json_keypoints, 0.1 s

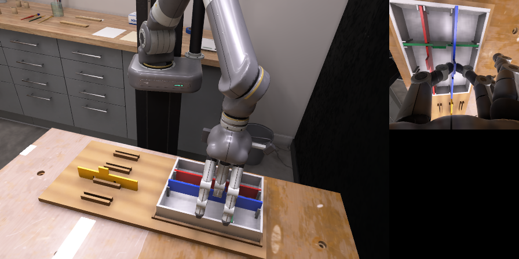R 647 205 957, 13 -5 -99, 96 -25 14, 0, tips 0 -12 175, 30 95 176, 0 9 177, -30 95 176. Camera 1107 81 1455, -81 8 -58, 3 100 9
{"arm": {"points": [631.7, 210.9, 1076.1, 637.4, 207.5, 955.8, 656.5, 202.5, 958.5], "thumb": [0.0, -12.2, 174.6], "index": [30.3, 95.4, 176.3], "middle": [0.0, 8.9, 177.4], "ring": [-30.3, 94.7, 175.9]}}

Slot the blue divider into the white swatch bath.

{"arm": {"points": [630.7, 210.1, 1069.9, 636.3, 206.8, 949.6, 655.7, 201.7, 952.4], "thumb": [0.0, 12.7, 161.6], "index": [30.3, 95.3, 176.4], "middle": [0.0, -29.4, 152.1], "ring": [-30.3, 94.9, 175.6]}}
